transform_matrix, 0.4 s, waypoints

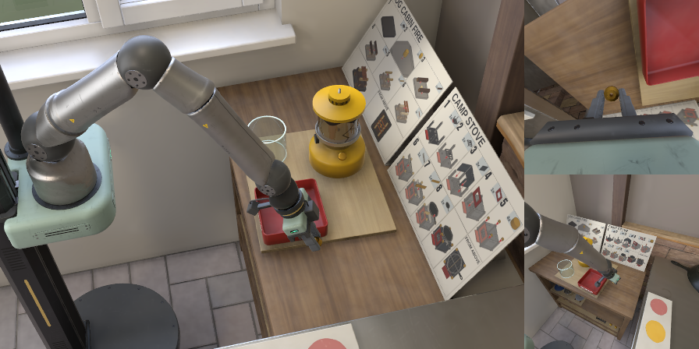R 583 -258 906, 38 -14 -92, 27 96 -3, 27. Base. Camera 329 -1199 2209, 10 66 -74, 98 -20 -5
matrix: -0.885 0.273 0.376 0.583 0.239 0.961 -0.137 -0.258 -0.399 -0.031 -0.916 0.906; gripper: 0.027
base: 0.000 0.000 0.000

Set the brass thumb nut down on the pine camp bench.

matrix: -0.615 0.392 0.684 0.522 0.235 0.919 -0.317 -0.293 -0.753 -0.034 -0.657 0.892; gripper: 0.021
